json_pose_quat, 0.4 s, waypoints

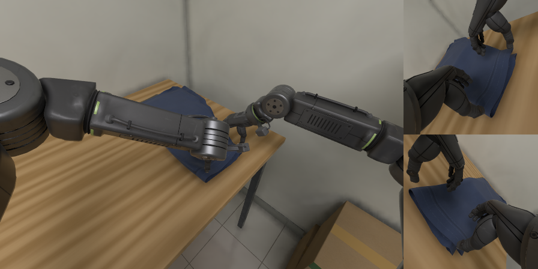R 544 -202 864, 3 3 -100, 67 74 5, 56, tips 13 5 105, 18 74 105, 4 74 105, -10 74 102, -23 76 91. L 479 -98 865, 1 0 -100, -100 -2 -1, 56, tips 13 -5 104, 18 -74 105, 3 -74 105, -10 -74 102, -23 -76 91. Base. Head -12 42. Camera 135 -20 1282, 73 -15 -67, -21 -98 0
{"right": {"position": [0.544, -0.202, 0.864], "rotation": [0.009, 0.359, 0.933, 0.021], "gripper": 0.056, "thumb": [0.013, 0.005, 0.105], "index": [0.018, 0.074, 0.105], "middle": [0.004, 0.074, 0.105], "ring": [-0.010, 0.074, 0.102], "little": [-0.023, 0.076, 0.091]}, "left": {"position": [0.479, -0.098, 0.865], "rotation": [0.006, -0.713, 0.701, -0.005], "gripper": 0.056, "thumb": [0.013, -0.005, 0.104], "index": [0.018, -0.074, 0.105], "middle": [0.003, -0.074, 0.105], "ring": [-0.010, -0.074, 0.102], "little": [-0.023, -0.076, 0.091]}, "base": [0.000, 0.000, 0.000], "head": [-0.209, 0.731]}

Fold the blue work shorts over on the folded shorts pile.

{"right": {"position": [0.543, -0.204, 0.816]}, "left": {"position": [0.479, -0.102, 0.818], "rotation": [0.004, -0.715, 0.699, -0.003], "middle": [0.004, -0.073, 0.105]}}
